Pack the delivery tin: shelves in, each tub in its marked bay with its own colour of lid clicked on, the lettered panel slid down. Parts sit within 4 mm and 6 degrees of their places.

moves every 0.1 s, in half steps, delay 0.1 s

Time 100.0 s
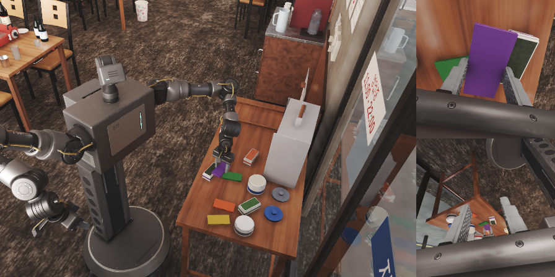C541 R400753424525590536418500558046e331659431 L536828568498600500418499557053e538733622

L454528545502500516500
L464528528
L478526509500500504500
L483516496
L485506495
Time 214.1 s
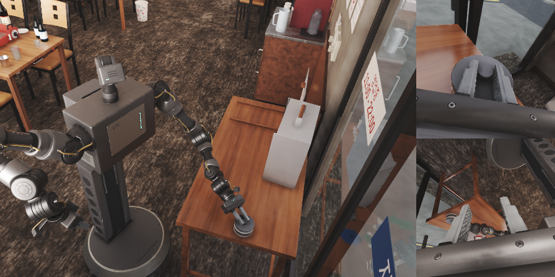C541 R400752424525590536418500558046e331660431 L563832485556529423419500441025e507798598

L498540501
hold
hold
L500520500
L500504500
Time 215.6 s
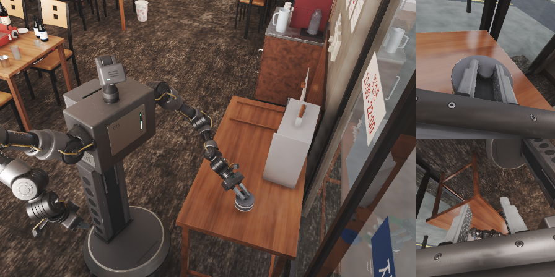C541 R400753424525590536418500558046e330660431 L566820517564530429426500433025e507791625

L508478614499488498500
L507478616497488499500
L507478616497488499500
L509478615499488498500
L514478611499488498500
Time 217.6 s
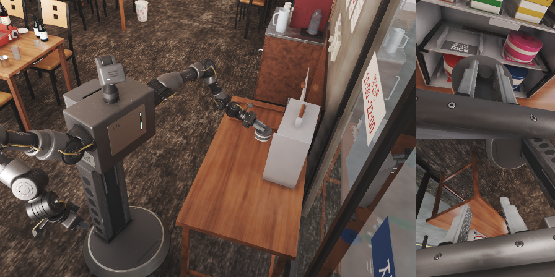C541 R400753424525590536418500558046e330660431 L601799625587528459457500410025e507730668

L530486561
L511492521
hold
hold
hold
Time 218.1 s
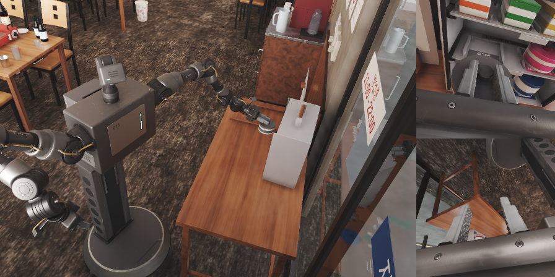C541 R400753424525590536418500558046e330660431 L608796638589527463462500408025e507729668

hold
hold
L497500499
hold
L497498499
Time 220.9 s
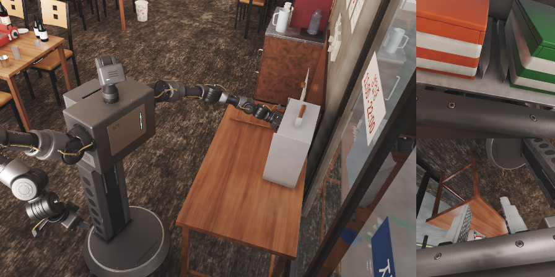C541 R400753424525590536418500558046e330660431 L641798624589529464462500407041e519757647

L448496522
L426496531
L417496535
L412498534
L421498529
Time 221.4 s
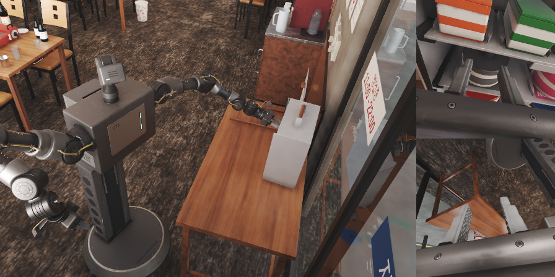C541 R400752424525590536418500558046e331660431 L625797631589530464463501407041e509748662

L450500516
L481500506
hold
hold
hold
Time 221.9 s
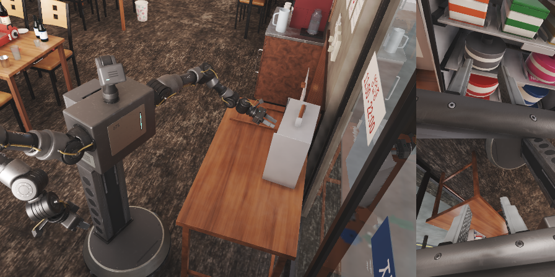C541 R400753424525590536418500558046e330660431 L617797634589529464462500407041e506737667

hold
hold
L501498502
hold
hold
hold
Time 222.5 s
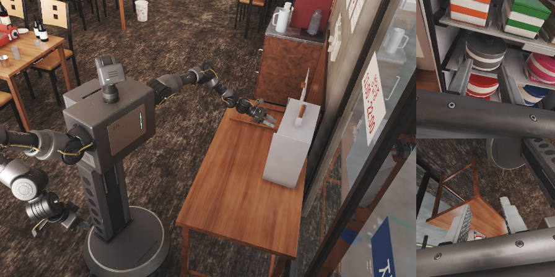C541 R400753424525590536418500558046e330660431 L617797634589529464462500407041e506737667

L489462509
L476424516
L470400517e525354483
L468402516
L471402519
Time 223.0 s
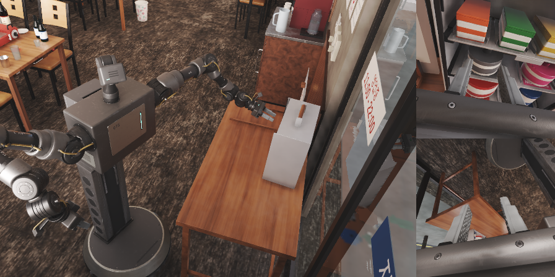C541 R400752424525590536418500558046e331660431 L613785637588530464462501407041e510718666

L472404520
L472402522
L472402520501500502500
L471402519
L472410516
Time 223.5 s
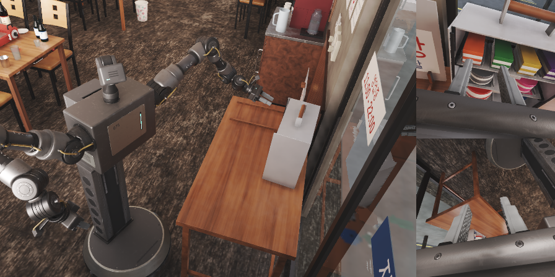C541 R400753424525590536418500558046e331660431 L606763642588530464462500407041e507690660

L483444511
L494478507
hold
hold
hold
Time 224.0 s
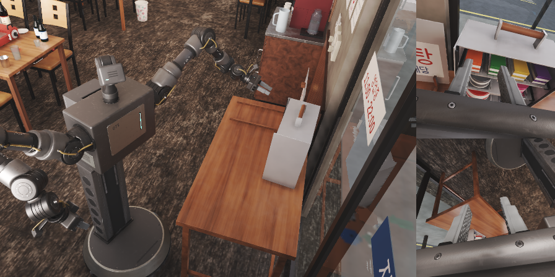C541 R400753424525590536418500558046e331660431 L601747645588531464462501407041e503679657

hold
L498498496
L500498496
L501500497
hold
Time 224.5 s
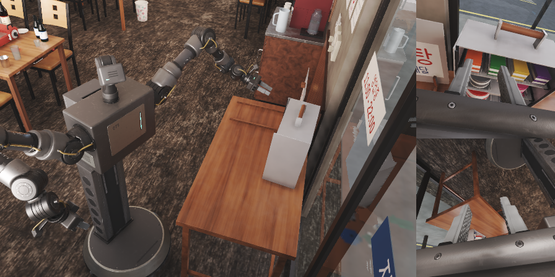C541 R400753424525590536418500558046e331660431 L602747644588530464462501407041e503679657

hold
hold
B499500499
B497500494
B494500487
B491500479
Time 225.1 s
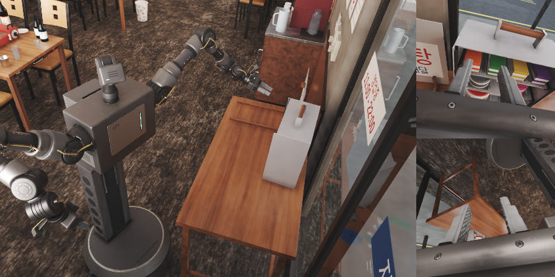C541 R399753424525590536419500558046e330660432 L602748643588531464462501408041e503679657

R496500500 L497498499 B488500472
B484501465
L499498498 B481501458
L499498498 B478501452
B476501448
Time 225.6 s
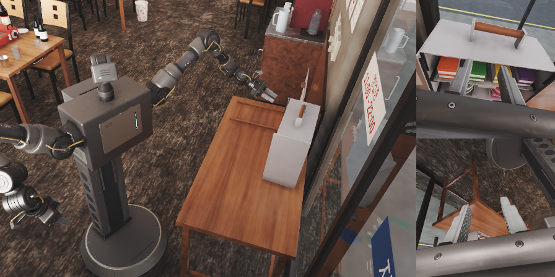C541 R380753429529590533426500567046e312660444 L606748625584531454452501412041e509679649

L500500500 B473501441
B471502436
R496500502 L499500498 B469502431
B466502426
B465502424
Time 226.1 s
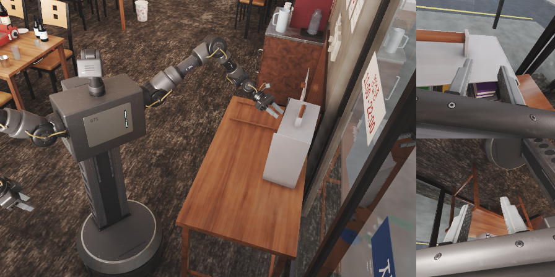C541 R343753445535590526442500581046e280660474 L606748586572531437434501425041e517679631

B463503419
B463503417
B461503415
L500500500 B460503413
B460504413
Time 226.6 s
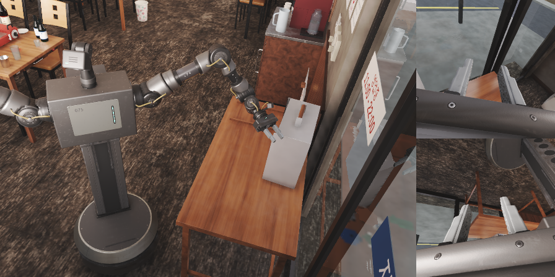C541 R301753478541590514468500595046e249660525 L594748537551531419415501447041e521679606

R501498502 B460504411
B461504414
B461504416
B461504416
B462503419
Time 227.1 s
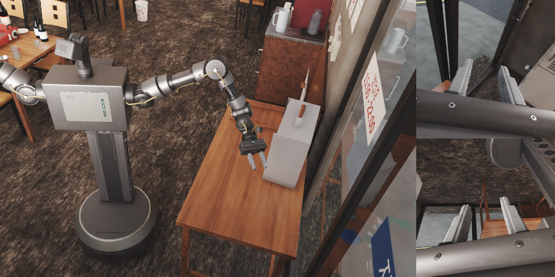C541 R268753527544590500500500600046e234660588 L564747490522531407403501477041e518679578

B462503420
B464503421
B467503425
B468503431
L503502497 B470503435
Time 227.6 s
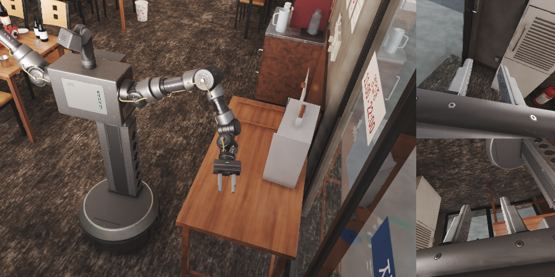C541 R253752579542590488528500596046e238660646 L526747458495530405400501506041e507679555

B473502441
R502500499 L503500501 B475502446
B477502451
B480502457
L502502499e496498495 B483502463
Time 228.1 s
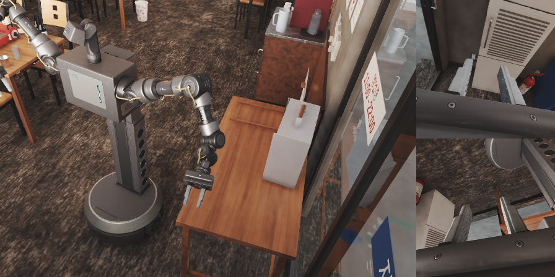C541 R252753618538590479548500588046e252660687 L493747442474530408404501527041e495679541

R501500497 B486501471
L502502499 B489501477
B492501483
R499500498 L503500501 B496501489
R498500496 B498501496
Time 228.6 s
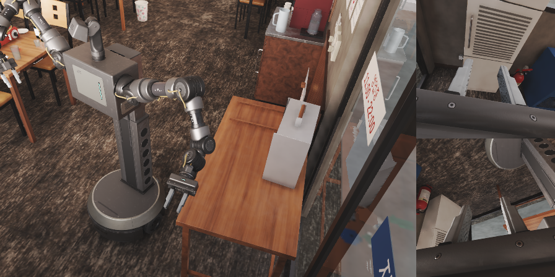C541 R255753636536590475557500582046e261660706 L477747437465530411407501537041e489679535

R498500496 B494501505
B486501516
B476500531
L509496511 B468500548
R507496506 L511496511 B459498561
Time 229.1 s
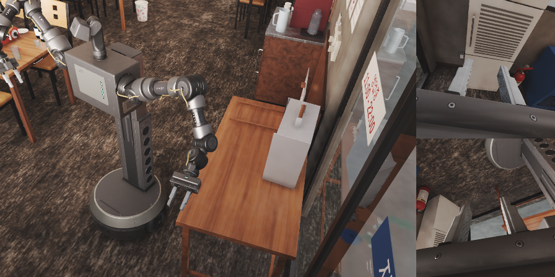C541 R257753637537590476555499583046e263660708 L484748443467531411406501535041e494679542

L509498505 B452497571
L506500504 B447496578
R500500500 B442495583
B438494588
B436494588
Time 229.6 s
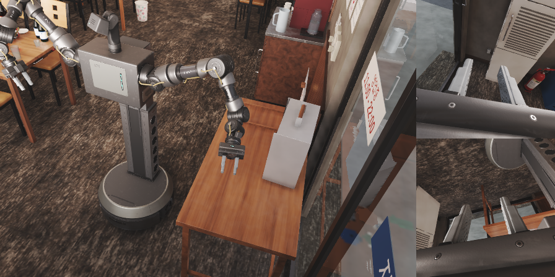C541 R275753631541590485535499594046e263660701 L540748494488531406401501513041e526679592

B433493589
B433493588
L499498503500498500500 B435493585
B438494579
B441494573
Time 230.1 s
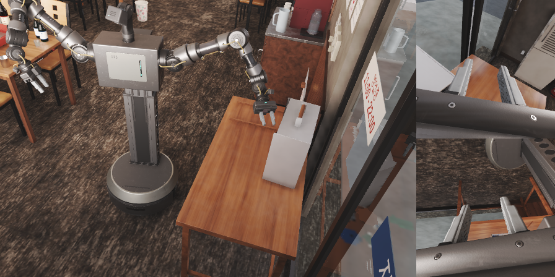C541 R298752629544590498505500600046e266660691 L593748579518530406402500482041e549679668

L495496498 B447495564
L496498495 B453496556
L497500493 B460496547
R497502497 L498500494 B469497537
R498502496 L499502492 B477497525
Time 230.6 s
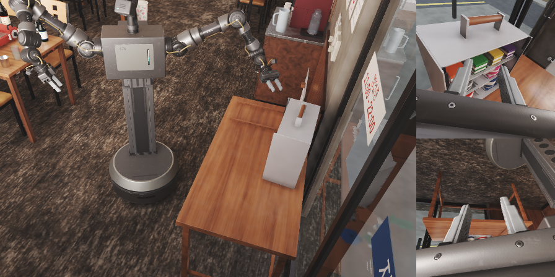C541 R316752634543590508481500598046e270660686 L614747655540530413409500459041e551678730

B486498513
R498502494 L498502490500502500500
hold
hold
hold
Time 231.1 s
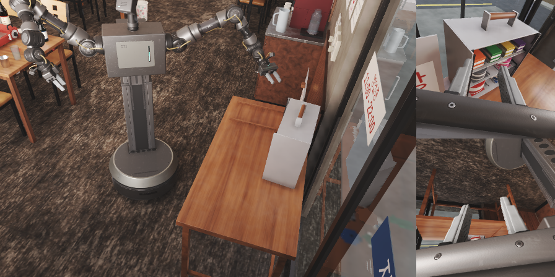C541 R318752636543590510477500597046e270660687 L615747670543530415411500455041e549679744

hold
hold
R499500503
hold
hold
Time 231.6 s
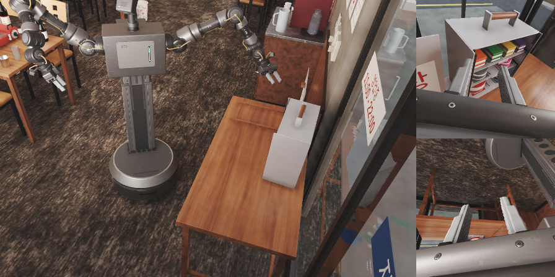C541 R319752636542590511476500597046e271660686 L615748671543530415411500455041e549679745

hold
L504502505500498500522 B500500500
L523510523503486503500
L546520542505472507500
L556524550506464508500
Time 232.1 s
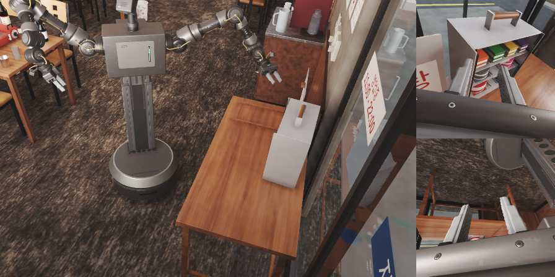C541 R319753636542590511476500597046e271660686 L617748673546531417413500451041e549679745

L557524554506462508500
L558524556507462506500
L556524557507462506500e501498482
L556526557508462508500
L555524555508462508500
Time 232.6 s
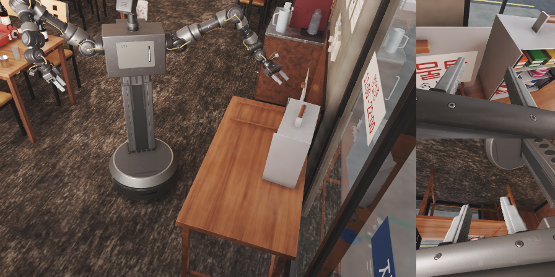C541 R319753636542590511476500597046e271660686 L632755687568539438433498426063e549678743

L555524555508462508500
L554524556508464508500
L553526558508464508500
L548524553505464507500
L532514534504476505500
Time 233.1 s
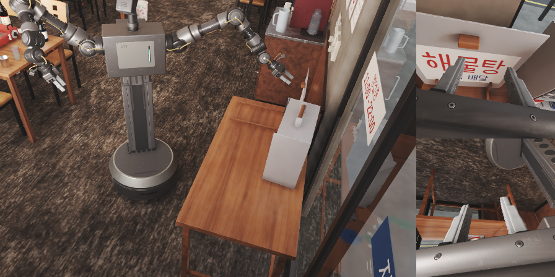C541 R319753636542590511476500597046e271660686 L647761701581547465460499408063e551681740

L512504512
hold
hold
L530516490
L561532481
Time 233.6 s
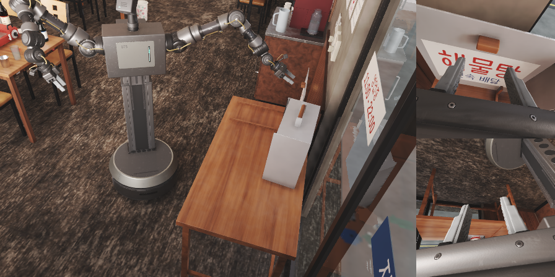C541 R319753636542590511476500597046e271660686 L651763705583549474470500405063e552683738

L570536480499500503500e531576485
L562528483
L544512486
L527502491
L513496495
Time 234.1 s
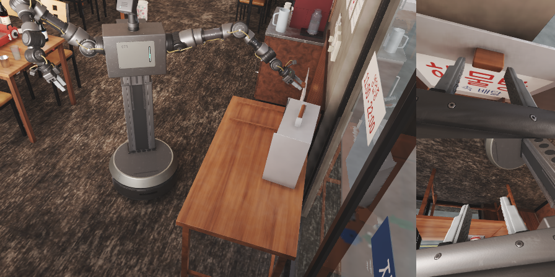C541 R319752636542590511476500597046e271660686 L665770701582550474470500404063e558699735

hold
L502500499
L502500499500500500460
L500500500500500500460
L498498501500500500460
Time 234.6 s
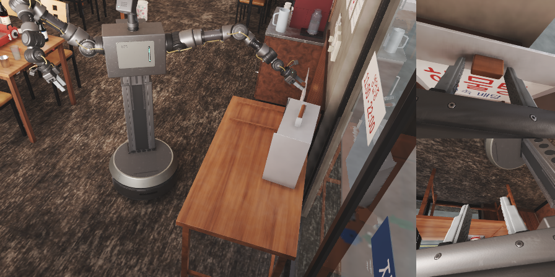C541 R319753636542590511476500597046e271660686 L667770700583550474470500405063e558702735

L498498501500500500460
L500500500500500500460
L500500500500500500490
L500500500499500498490
L500500500499500498490
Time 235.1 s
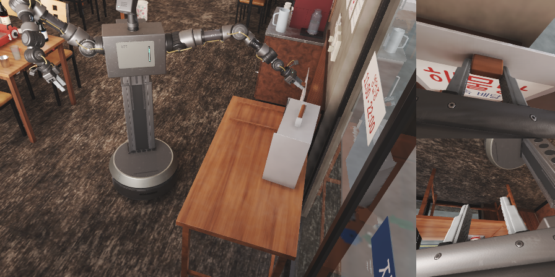C541 R319753636542590511476500597046e271660686 L667770700583550474470500405044e558702735

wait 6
L502500499
hold
L503500501
hold
hold
L500474500
L500446500
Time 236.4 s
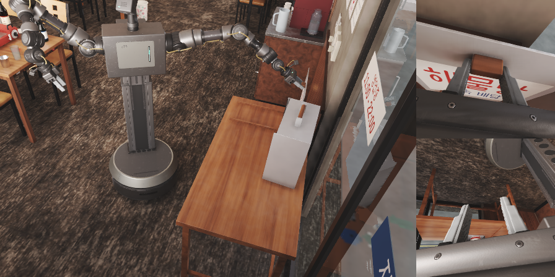C541 R319753636542590511476500597046e271660686 L667770700583550474470500405044e559702735

L499414498
L494396500
L485382506
L477384512
L466390523499502498500e458414520
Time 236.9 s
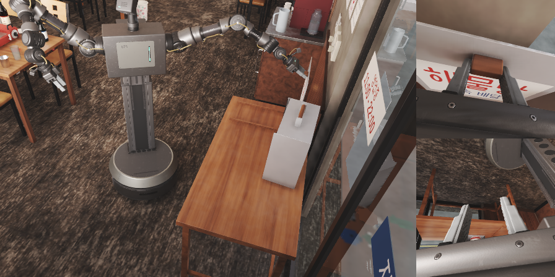C541 R319753635542590511476500597046e271660686 L666747701582551474470500405044e554688736

L460394530
L455394532
L452394531
L452396531
L452394531501502497500
